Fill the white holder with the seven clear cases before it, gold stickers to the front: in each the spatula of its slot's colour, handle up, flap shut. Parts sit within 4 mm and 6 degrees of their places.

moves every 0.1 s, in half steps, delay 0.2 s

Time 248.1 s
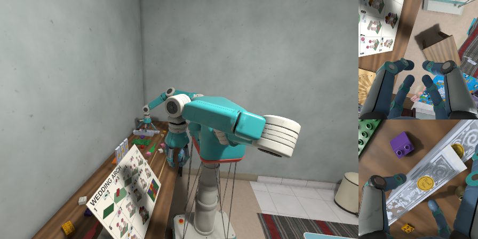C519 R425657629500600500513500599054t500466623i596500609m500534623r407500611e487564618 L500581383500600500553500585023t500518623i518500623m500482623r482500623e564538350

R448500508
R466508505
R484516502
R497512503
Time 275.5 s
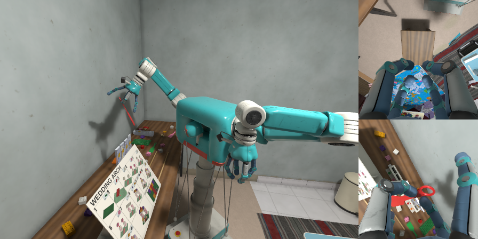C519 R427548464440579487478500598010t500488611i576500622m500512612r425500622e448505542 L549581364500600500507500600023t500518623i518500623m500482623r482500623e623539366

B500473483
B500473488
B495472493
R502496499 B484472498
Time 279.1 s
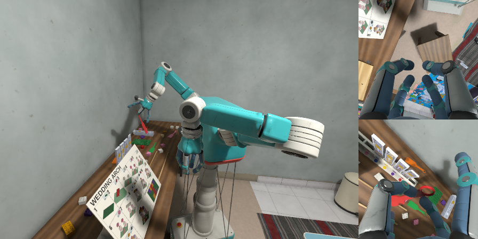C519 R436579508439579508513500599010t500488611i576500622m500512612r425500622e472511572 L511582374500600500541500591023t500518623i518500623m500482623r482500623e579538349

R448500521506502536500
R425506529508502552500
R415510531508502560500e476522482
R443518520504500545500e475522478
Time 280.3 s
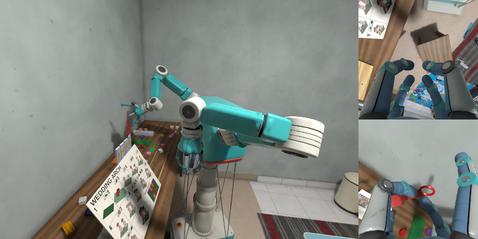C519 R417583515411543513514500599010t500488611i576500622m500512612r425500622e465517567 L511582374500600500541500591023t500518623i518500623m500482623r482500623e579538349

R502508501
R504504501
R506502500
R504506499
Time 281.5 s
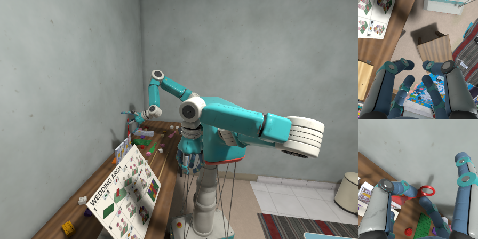C519 R416599515412546513514499599010t500488611i576500622m500512612r425500622e459525564 L511582374500600500541500591023t500518623i518500623m500482623r482500623e579538349

R498566501499500498500
R498548501499500498500
R500532500
hold
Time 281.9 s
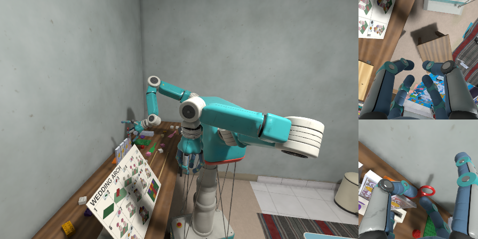C519 R415615515413547513514500599010t500488611i576500622m500512612r425500622e454536559 L511582374500600500541500591023t500518623i518500623m500482623r482500623e579538349

R502502501
hold
hold
hold
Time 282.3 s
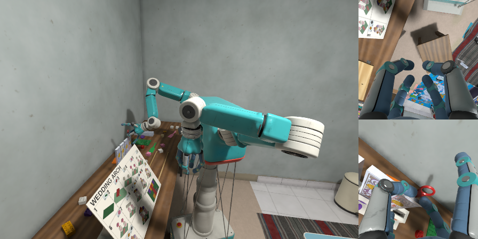C519 R415618515413548513514500599010t500488611i576500622m500512612r425500622e453539558 L511582374500600500541500591023t500518623i518500623m500482623r482500623e579538349

hold
hold
hold
hold
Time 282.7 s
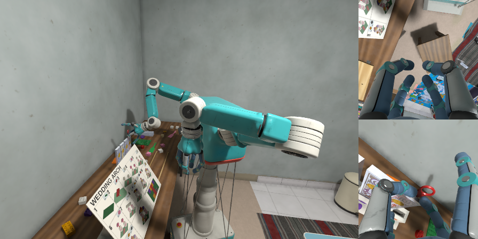C519 R415618516413548513514500599010t500488611i576500622m500512612r425500622e453539558 L511582374500600500541500591023t500518623i518500623m500482623r482500623e579538349

Rt500509492i499500500m500488492
Rt500504497m500494497
Rt500499500i501500500m500499500
Rt500498501i501500500m500501500
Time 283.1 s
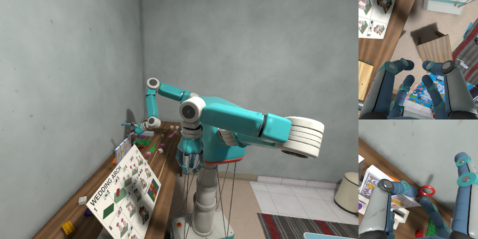C519 R415618515413548513514500599010t500489611i575500622m500512612r425500622e453539558 L511582374500600500541500591023t500518623i518500623m500482623r482500623e579538349

Rt500496500m500503499
Rt500495500m500505499
Ri502500499r497500499
Rm500503500
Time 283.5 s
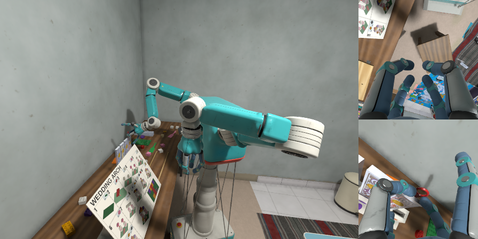C519 R415618515413548513514500599014t500486611i576500622m500513612r425500622e453539558 L511582374500600500541500591023t500518623i518500623m500482623r482500623e579538349

Ri511500494r489500494
R506498500500500492500i512500493r486500491
R515496500498498478500i513500491r487500491
R520494499495498468500i510500493r489500492
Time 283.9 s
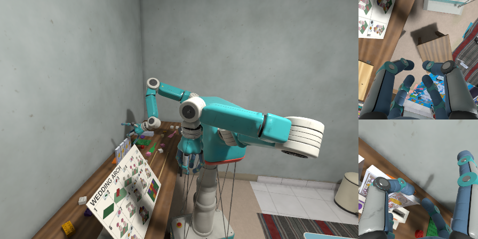C519 R415618516413548513514499599020t500483611i582500619m500517611r419500620e453539558 L511582374500600500541500591023t500518623i518500623m500482623r482500623e579538349

R522494498495498466500i508500494r492500494 L502496501
R516502498495498474500i506500496e510482520
R504514499496498486500
R490514501r499500499
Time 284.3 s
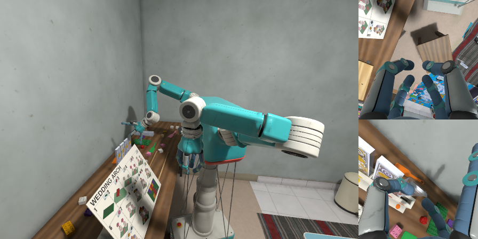C519 R420618515426567510513500599020t500483611i594500610m500517611r405500610e455535564 L511581374500600500541500591023t500518623i518500623m500482623r482500623e579538349

R478506504i502500498
R474500505i502500498
R474498505r499500499
R478498504
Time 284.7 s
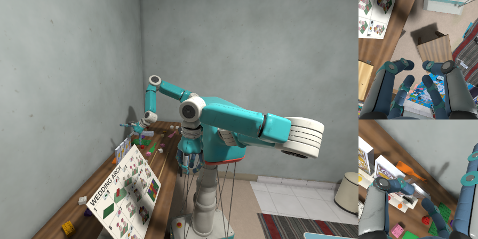C519 R417621515429570509512500599020t500483611i595500610m500517611r405500609e455535565 L511581374500600500541500591023t500518623i518500623m500482623r482500623e579538349

R482500503
R488504501
R494506502
R498508501
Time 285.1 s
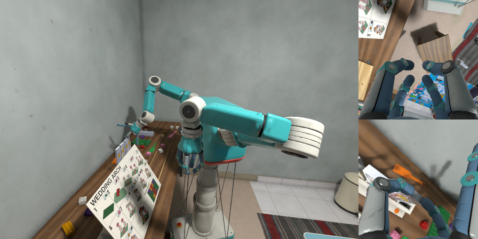C519 R412621516429570509513500599020t500483611i594500610m500517611r405500610e455536566 L511581374500600500541500591023t500518623i518500623m500482623r482500623e579538349

R500510500
hold
R501510502
hold
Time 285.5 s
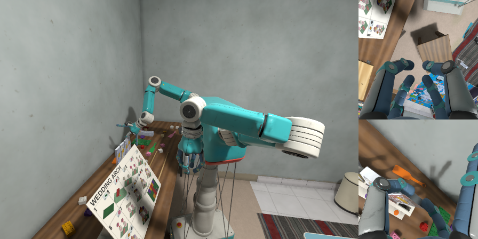C519 R411622516428569509512500599019t500484610i594500610m500516610r405500610e455537566 L512581374500600500541500591023t500518623i518500623m500482623r482500623e579538349

Rm500501502
Rt500500501m500499500
R506508500
R513504501t500499501m500500501
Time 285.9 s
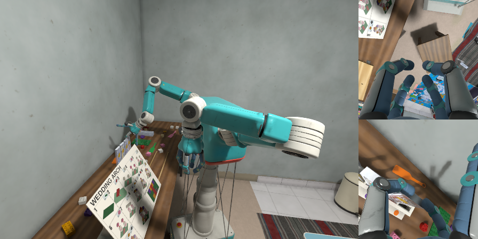C519 R411622516428569509512500599019t500484610i594500610m500516610r405500610e455537566 L512581374500600500541500591023t500518623i518500623m500482623r482500623e579538349

R515492500t500497501m500502501
R511474501
R506456500m500503501e514468505
R506448498m500502501
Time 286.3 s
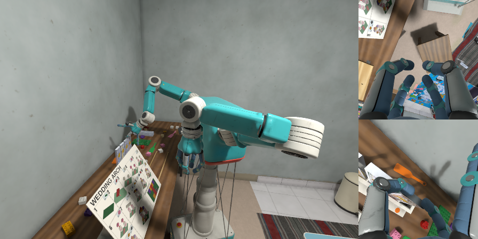C519 R413621516429570509512500599020t500483611i594500610m500516610r405500610e455537566 L511582374500600500541500591023t500518623i518500623m500482623r482500623e579539349

R504460499
R502480501
hold
hold
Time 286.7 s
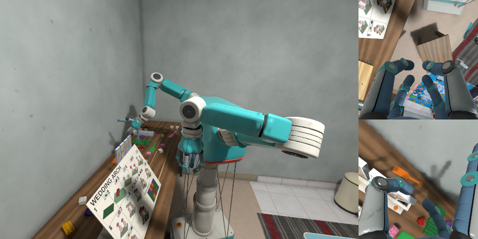C519 R414612516429569509512500599024t500481611i594500610m500519611r405500610e458530568 L512581374500600500541500591023t500518623i518500623m500482623r482500623e579538349

hold
hold
hold
R500498500t500499501m500501501
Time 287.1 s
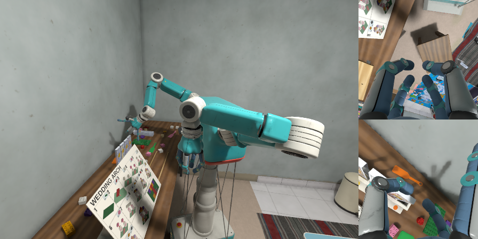C519 R414612516429569509512500599024t500481611i594500610m500519611r405500610e458530568 L511581374500600500541500591023t500518623i518500623m500482623r482500623e579538349

Rt500490508m500510508
Rt500472514m500529514
Rt500458512m500541512
Rt500457505m500545504
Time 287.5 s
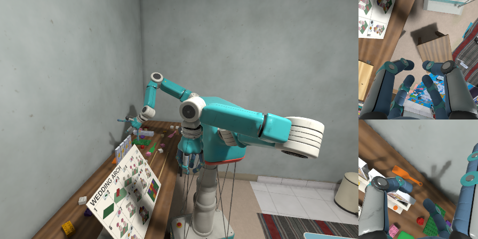C519 R414612516429569509512500599033t500477615i594500610m500523615r405500610e458530568 L511581374500600500541500591023t500518623i518500623m500482623r482500623e579538349

Rt500473500
Rt500484497m500518497
hold
hold
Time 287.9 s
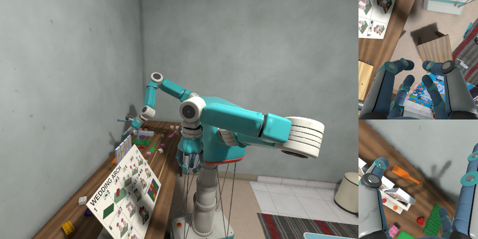C519 R414612516429569509512500599123t500432624i595500610m500569624r405500610e458530568 L511581374500600500541500591023t500518623i518500623m500482623r482500623e579538349

Rt500499500
hold
R501494510499500498500t500508500m500492500
R501488533500500494500t500513500m500487500
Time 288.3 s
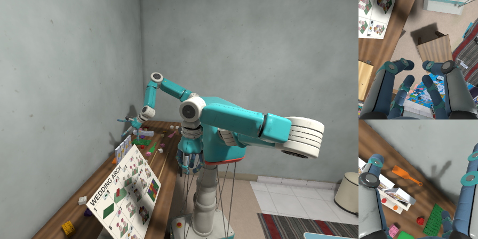C519 R414612516429569509512500599126t500427623i595500610m500573623r405500610e458530568 L511581374500600500541500591023t500518623i518500623m500482623r482500623e579538349

R502484562499500488500t500512500m500488500
R502486593497500482500t500509500m500489500
R501494612498500478500t500507500m500488500e552490608
R503508617498500476500m500488500e555514609
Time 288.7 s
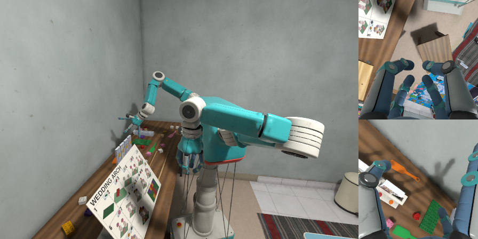C519 R414610525433574508512500599108t500439623i595500610m500561623r405500610e461529576 L511582374500600500541500591023t500518623i518500623m500482623r482500623e579538349

R501522618498500478500t500505500m500488500e554532606
R500534620498500478500t500506500m500488500e552540593
R501540618498500476500t500507500m500488500e553540581
R501542618498500476500t500508500m500488500e548534563
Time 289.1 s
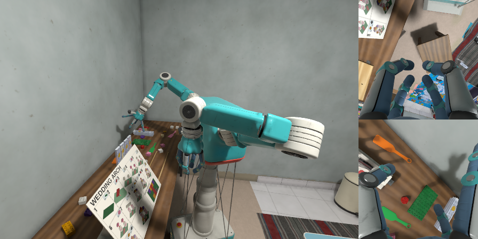C519 R415614551447585507513500599088t500446623i595500610m500548623r405500610e472531600 L511581374500600500541500591023t500518623i518500623m500482623r482500623e579539349

R501542616498500478500t500508500m500495500e545530552
R501540618498500478500t500508500m500495500e538528539
R501542618498500478500t500509500m500497500
R501542618498498478500t500502499i501500499m500496499
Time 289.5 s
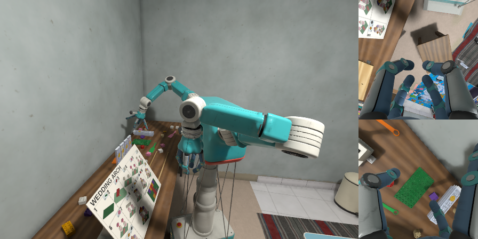C519 R416624576463593505513500599068t500455623i595500610m500537623r405500610e483539614 L511582374500600500541500591023t500518623i518500623m500482623r482500623e579538349

R501542618498498476500t500510498i499500500m500483496r501500500
R501542616498500476500t500505500i501500499m500499500r499500499
R501542616498500478500t500509499i501500499m500490498r499500499
R500540614498498478500t500501501m500507502
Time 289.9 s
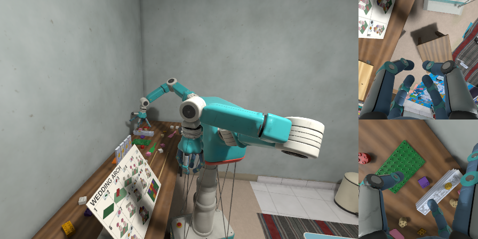C519 R416634602481598502513500599051t500464622i594500611m500528622r406500611e488544619 L512581374500600500541500591023t500518623i518500623m500482623r482500623e579538349

R499536604499498480500i503500497r497500497
R499528579500498484500r497500497
R502516551499500490500
R502506524r498500498
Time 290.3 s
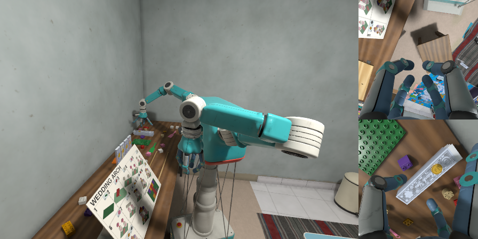C519 R417643626497600500513500599051t500467623i593500611m500531623r407500611e482551617 L511581374500600500541500591023t500518623i518500623m500482623r482500623e579538349

hold
R500496500
Rr498500498
hold
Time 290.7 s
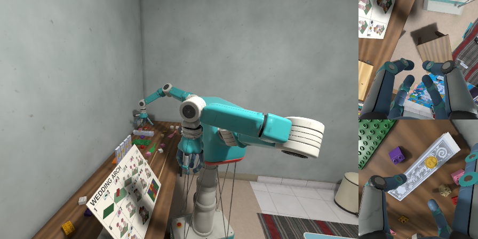C519 R417645630500600500513500599053t500467623i593500611m500533623r407500612e479555616 L512581374500600500541500591023t500518623i518500623m500482623r482500623e579538349

Rr498500498
R500500500r498500498
R488522501r498500498
R476548502
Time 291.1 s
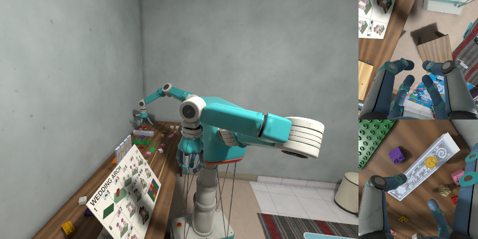C519 R417644630500600500513500599053t500467623i593500611m500533623r409500613e479555616 L512581374500600500541500591023t500518623i518500623m500482623r482500623e579538349

R476560504
R484558502
R494552502
R498546501
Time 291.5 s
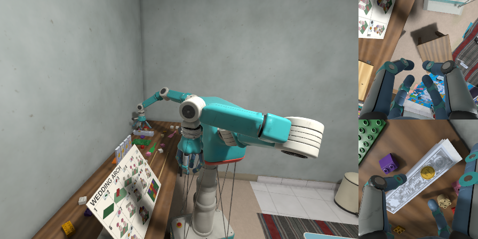C519 R413655631500600500513500599053t500467623i593500611m500533623r410500614e474563612 L511581374500600500541500591023t500518623i518500623m500482623r482500623e579538349

R500528500
hold
Rr496500496
Rr495500496
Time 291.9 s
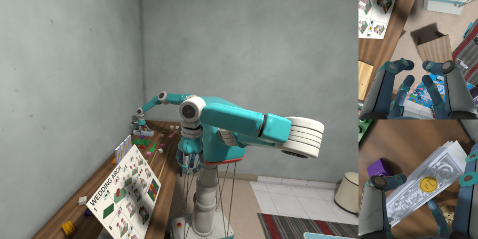C519 R412663631500600500513500599053t500467623i593500611m500533623r409500613e471572609 L511581374500600500541500591023t500518623i518500623m500482623r482500623e579538349

hold
R501498502r495500495
Rt500504500m500495500r496500496
Rt500505500r498500498
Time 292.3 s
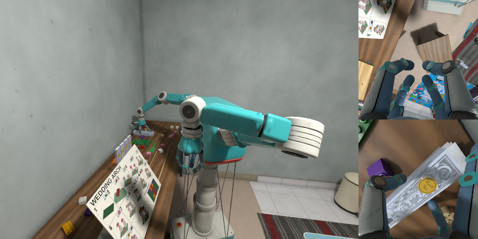C519 R412663631500600500513500599053t500467623i593500611m500533623r406500610e471572609 L511581374500600500541500591023t500518623i518500623m500482623r482500623e579538349

Rt500505500m500494500
Rt500505500m500494500
Rt500505500m500494500r498500498
Rt500501499m500498499
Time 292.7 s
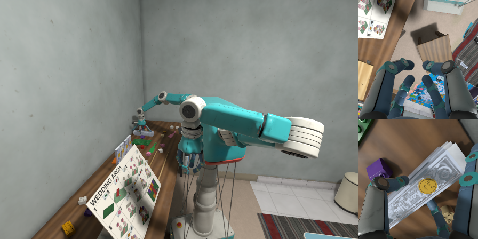C519 R412663631500600500513500599044t500471623i593500611m500529623r406500610e471572610 L511581374500600500541500591023t500518623i518500623m500482623r482500623e579538349

R504498499t500502499i502500498m500496498r499500499
R520496499i501500499r500500499e505478509
R538496496t500504499m500495498r501500500e518464522
R550496495i501500499m500495499e528460528 Le501498502
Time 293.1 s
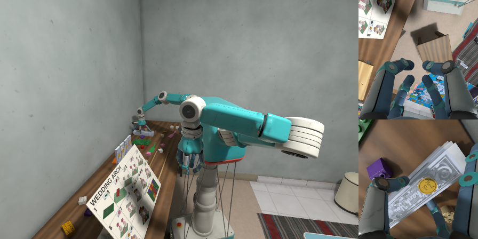C519 R413663631500600500513500599042t500472623i593500612m500528623r406500611e471571610 L511581374500600500541500591023t500518623i518500623m500482623r482500623e579538349

R554496494
R550496493
R542496495
R526498497
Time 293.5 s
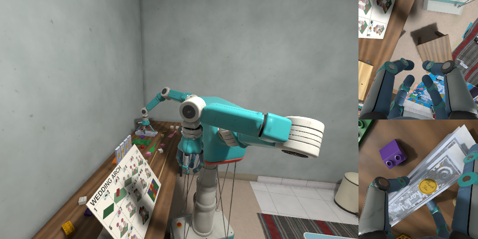C519 R424663629500600500513500599042t500472623i591500613m500528623r409500613e476563615 L512582374500600500541500591023t500518623i518500623m500482623r482500623e579538350

hold
R502498499
hold
hold
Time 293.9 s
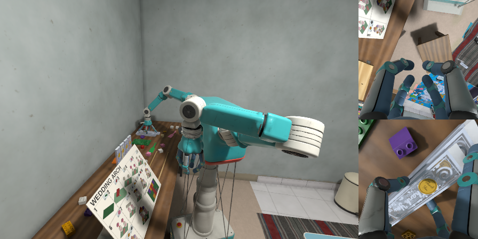C519 R428663629500600500513500599042t500472623i591500613m500527623r410500614e480559618 L512581374500600500541500591023t500518623i518500623m500482623r482500623e579538350

Rt500502499i501500499m500497499r499500499
R501498502t500501500m500499500r499500500
Rt500499500i501500500m500501500
Rt500497500m500503500
